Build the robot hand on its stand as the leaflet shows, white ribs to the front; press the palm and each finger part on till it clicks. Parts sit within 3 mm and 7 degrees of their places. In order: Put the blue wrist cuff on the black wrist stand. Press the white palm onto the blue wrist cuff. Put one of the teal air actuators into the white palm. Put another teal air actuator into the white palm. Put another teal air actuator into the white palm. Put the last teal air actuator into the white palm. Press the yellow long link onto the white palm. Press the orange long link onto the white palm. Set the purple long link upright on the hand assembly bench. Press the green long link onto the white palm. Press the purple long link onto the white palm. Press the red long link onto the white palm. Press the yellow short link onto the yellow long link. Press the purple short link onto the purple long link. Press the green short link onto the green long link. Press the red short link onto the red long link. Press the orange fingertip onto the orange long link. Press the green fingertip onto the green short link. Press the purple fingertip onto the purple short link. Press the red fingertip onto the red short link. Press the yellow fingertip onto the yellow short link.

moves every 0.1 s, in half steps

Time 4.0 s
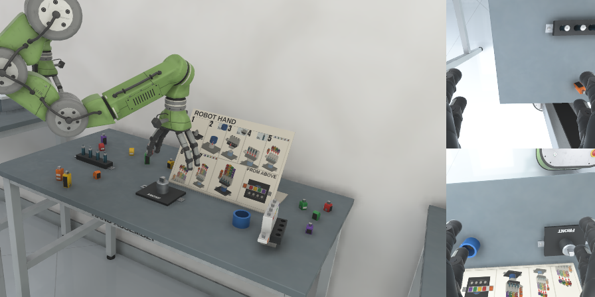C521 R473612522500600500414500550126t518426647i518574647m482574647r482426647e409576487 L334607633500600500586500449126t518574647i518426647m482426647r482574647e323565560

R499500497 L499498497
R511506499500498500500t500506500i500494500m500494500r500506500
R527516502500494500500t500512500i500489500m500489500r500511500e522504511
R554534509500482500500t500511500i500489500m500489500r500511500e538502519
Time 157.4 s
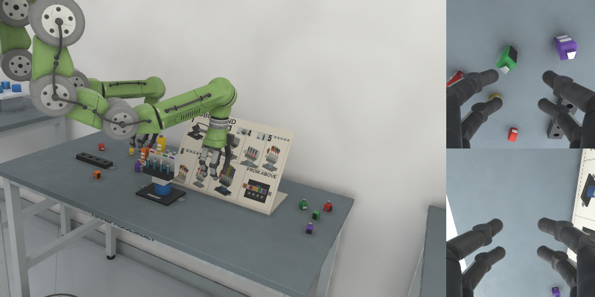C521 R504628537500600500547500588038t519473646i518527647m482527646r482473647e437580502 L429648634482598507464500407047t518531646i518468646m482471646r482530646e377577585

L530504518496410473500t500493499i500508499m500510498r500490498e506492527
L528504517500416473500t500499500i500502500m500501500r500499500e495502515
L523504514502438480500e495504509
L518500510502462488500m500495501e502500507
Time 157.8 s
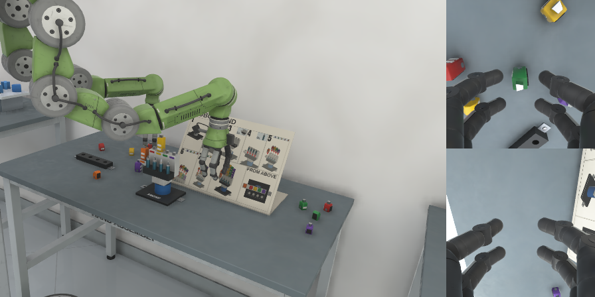C521 R504628537500600500547500588038t519473646i518527647m482527646r482473647e437580502 L436649637497600499520500402040t518528646i518472646m482474646r482526646e377576589

L511500506502484494500
hold
hold
hold
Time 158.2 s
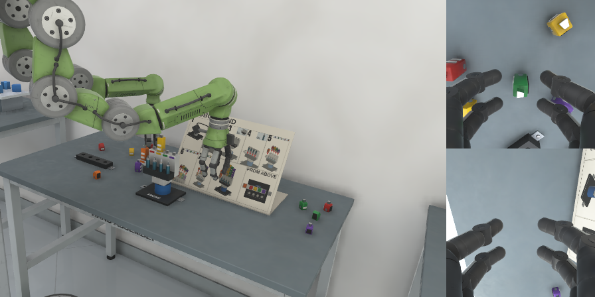C521 R504628537500600500547500588038t519473646i518527647m482527646r482473647e437580502 L437650638500600500527500404042t518529646i518471646m482471646r482528646e378576590

L499516497
L499536497499502497500
L499550497
L498548499
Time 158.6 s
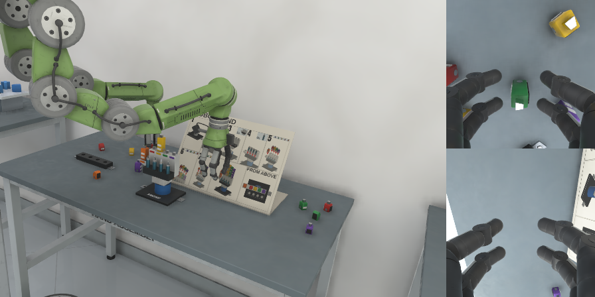C521 R504628537500600500547500588038t519473646i518527647m482527646r482473647e437580502 L438657638500600499526499404042t518529646i518471646m482471646r482528646e378578591

L499540497
L498526499
L496512499
hold
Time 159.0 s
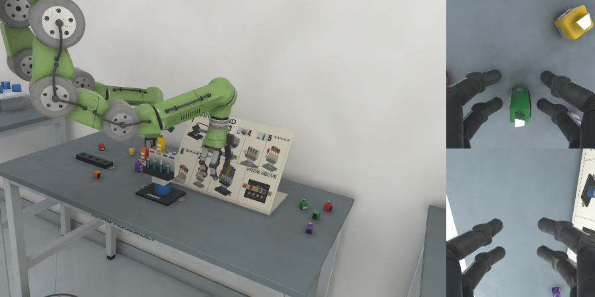C521 R504628537500600500547500588038t519473646i518527647m482527646r482473647e437580502 L438662638501600499526499404042t518529646i518471646m482471646r482528646e379579591

L497500497
hold
Lm500510500r500491500
Lm500517497r500484497
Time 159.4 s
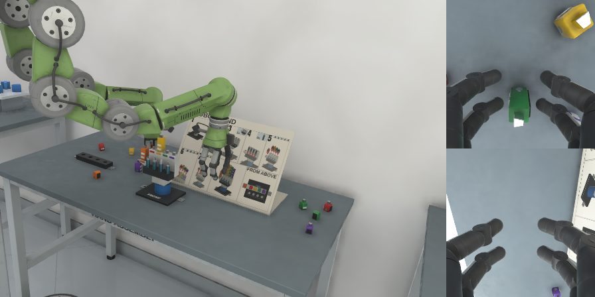C521 R504628537500600500547500588038t519473646i518527647m482527646r482473647e437580502 L437662638501600499526499404042t518529646i518471646m482475646r482525646e379580591

Lm500521493r500479493
Lm500520492r500480492
Lm500520491r500480491
hold
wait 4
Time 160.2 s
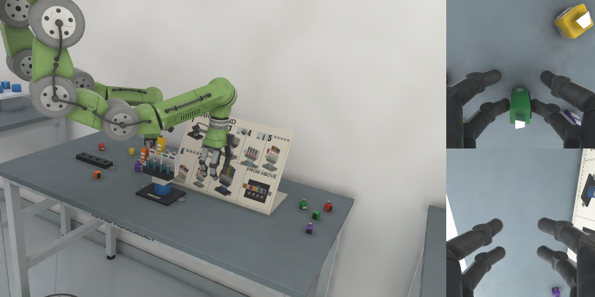C521 R504628537500600500547500588038t519473646i518527647m482527646r482473647e437580502 L437662638501600499526499404042t518529646i518471646m482482644r482518644e379580591

L498480499500504500500
L499460497500512500500
L502436492500532500500
L502426486500556500500
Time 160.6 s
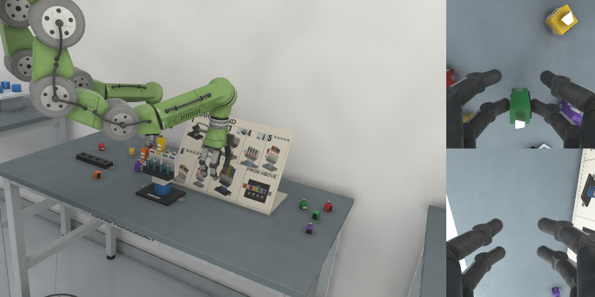C521 R504628537500600500547500588038t519473646i518527647m482527646r482473647e437580502 L438655637501600500516499401042t518529646i518471646m482482644r482518644e378578590

L505422478500578500500
L508430469499590502500
L510436461499596502500
L514440456499598502500
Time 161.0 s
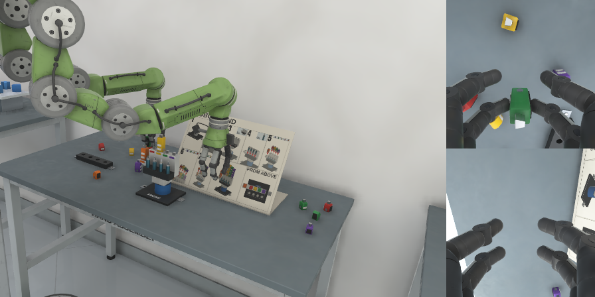C521 R504628537500600500547500588038t519473646i518527647m482527646r482473647e437580502 L440641632501600500458500409042t518529646i518471646m482482644r482518644e377576586

L515448448499598502500
L516452444499598502500
L517456440499598502500
L518456439499598502500
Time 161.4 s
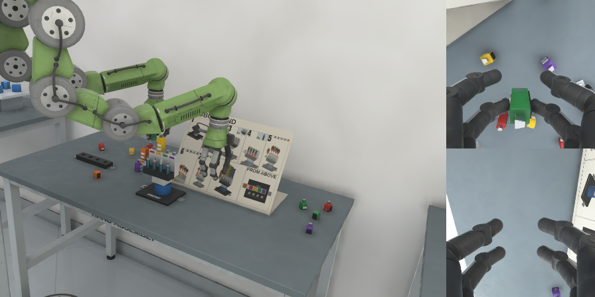C521 R504628537500600500547500588038t519473646i518527647m482527646r482473647e437580502 L443631621500600500410500457042t518529646i518471646m482482644r482518644e377574582

L518458439499598502500
L518458439499598502500
L518460437499598502500
L518460437499598502500
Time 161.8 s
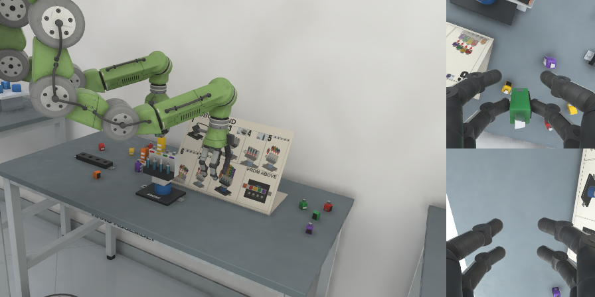C521 R504628537500600500547500588038t519473646i518527647m482527646r482473647e437580502 L447622608499600501403499525042t518529646i518471646m482482644r482518644e378573577

L518460439499598502500
L517458440499596502500
L517460440499596502500
L517460440499596502500
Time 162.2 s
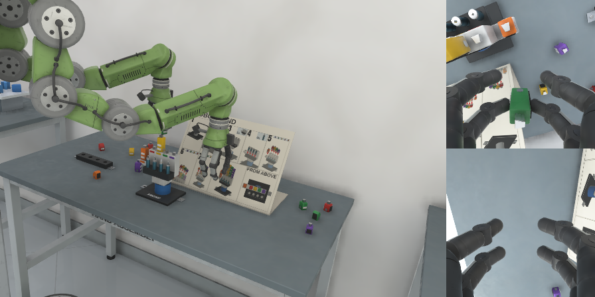C521 R504628537500600500547500588038t519473646i518527647m482527646r482473647e437580502 L451614596499600502442498581042t518529646i518471646m482482644r482518644e380571573

L518458439500596500500e516474482
L518460439500596500500
L518464439500594500500
L515472440499590502500
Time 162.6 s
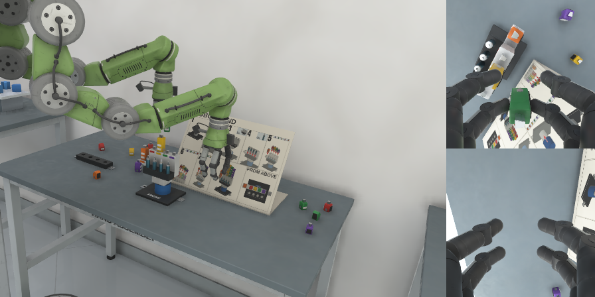C521 R504628537500600500547500588038t519473646i518527647m482527646r482473647e437580502 L455606583500600503506497600042t518529646i518471646m482482644r482518644e382567569

L517486442499574502500
L515508448500552500500
L509536467498528499500
L500554487498512499500
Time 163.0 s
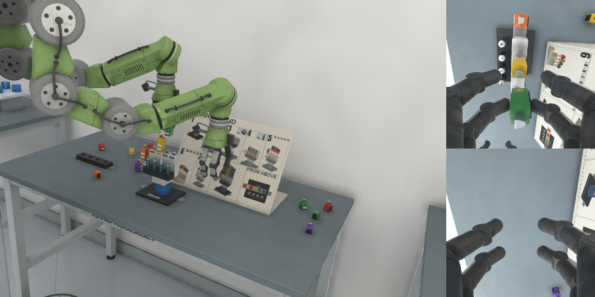C521 R504628537500600500547500588038t519473646i518527647m482527646r482473647e437580502 L459608573500600502545498589042t518529646i518471646m482482644r482518644e385569566

L496558499
L497548501
L497528501501500498500
hold
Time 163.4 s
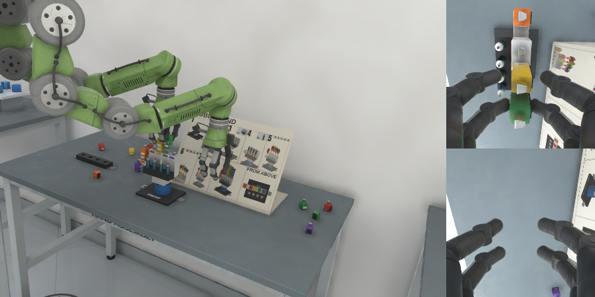C521 R504628537500600500547500588038t519473646i518527647m482527646r482473647e437580502 L459618573500600502546498589042t518529646i518471646m482482644r482518644e384575566

hold
hold
hold
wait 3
L495500503
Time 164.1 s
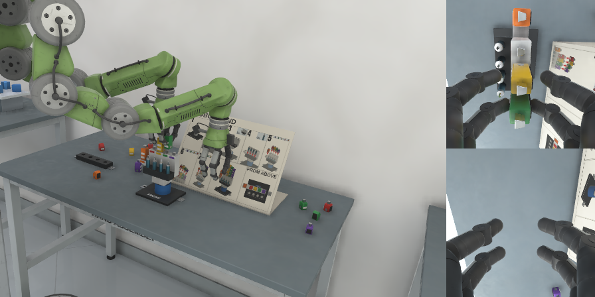C521 R504628537500600500547500588038t519473646i518527647m482527646r482473647e437580502 L459618573501600502546498589042t518529646i518471646m482482644r482518644e384575566

L494504504497498501500
L496508505
L497510501
L498510499
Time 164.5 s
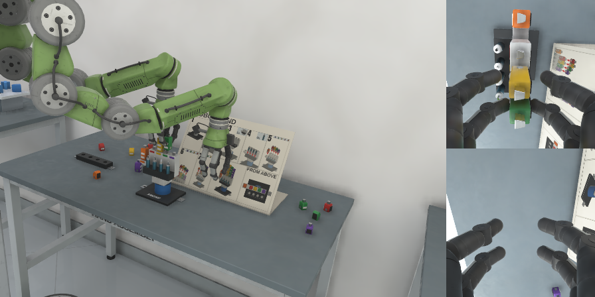C521 R504628537500600500547500588038t519473646i518527647m482527646r482473647e437580502 L458619574500600501546499589042t518529646i518471646m482482644r482518644e384576566

L496510499
L496510501
L496514501
L497516501
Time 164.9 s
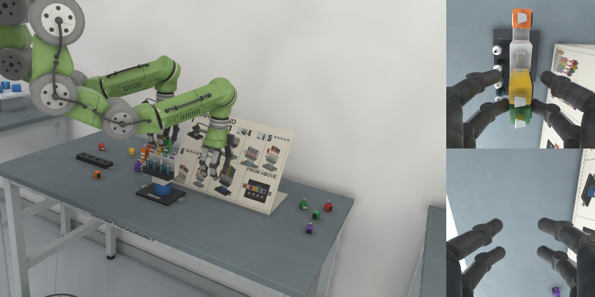C521 R504628537500600500547500588038t519473646i518527647m482527646r482473647e437580502 L458622573500600501546499589042t518529646i518471646m482482644r482518644e383577566

L498516499
L496520501
L496524501
hold
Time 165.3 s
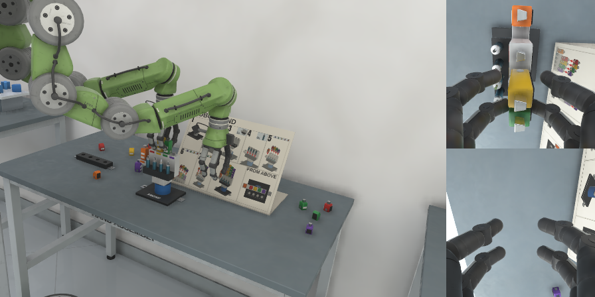C521 R504628537500600500547500588038t519473646i518527647m482527646r482473647e437580502 L459623573501600501546499589042t518529646i518471646m482481644r482517643e383578566

L496516501501500503500
L496500501
L494490500r500483494
L496482499
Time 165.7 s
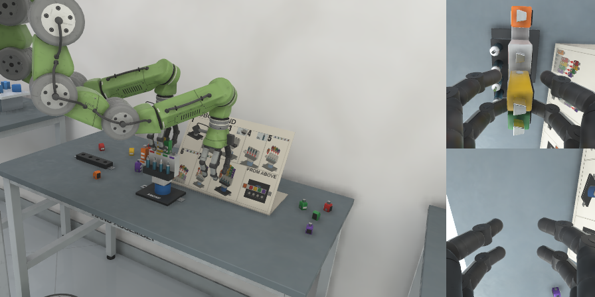C521 R504628537500600500547500588038t519473646i518527647m482527646r482473647e437580502 L459624574501600501546499589042t518529646i518471646m482481644r482517643e383578566

L496478499
L496478501
hold
hold
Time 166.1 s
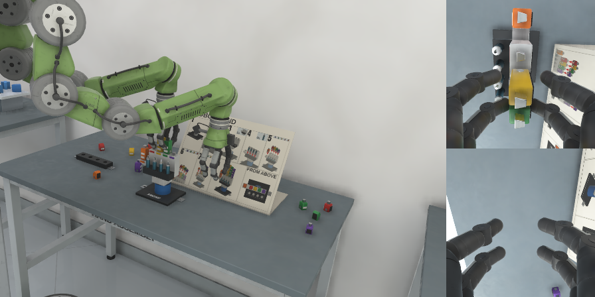C521 R504628537500600500547500588038t519473646i518527647m482527646r482473647e437580502 L458622573500600502546499589042t518529646i518471646m482481645r482518645e383577566

hold
Rt500498500i500502500m500502500r500498500 L497494501m500515494r500486494
Lm500505498r500495498
L497496501t500499500i500501500m500501500r500501500
Lt500498500i500502500m500501500r500499500
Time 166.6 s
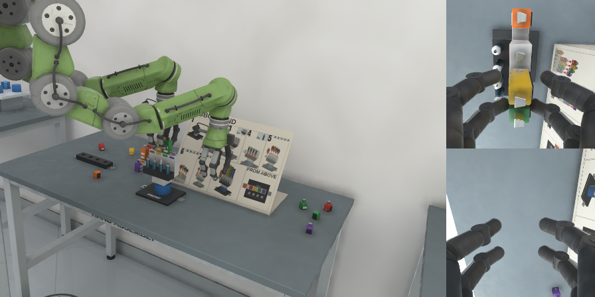C521 R504628537500600500547500588041t519471646i518529647m482529646r482472647e437580502 L458622574500600502546499589042t518529646i518471646m482480645r482518645e383577566

Li500503500r500499500
L496496499m500502499r500499500
L496484501
L496466501m500503499
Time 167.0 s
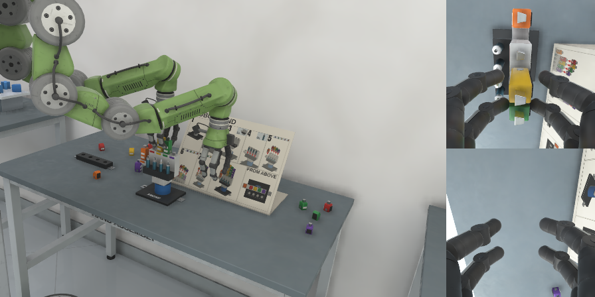C521 R504628537500600500547500588041t519471646i518529647m482529646r482471647e437580502 L458620574500600502546499589037t518527646i518474646m482480646r482519645e383576566

L497444503500496500500m500503499r500498499
L492432510500492500500
L485440533500478500500m500500499r500501500
R497498503 L475456557500460500500m500493501r500507501
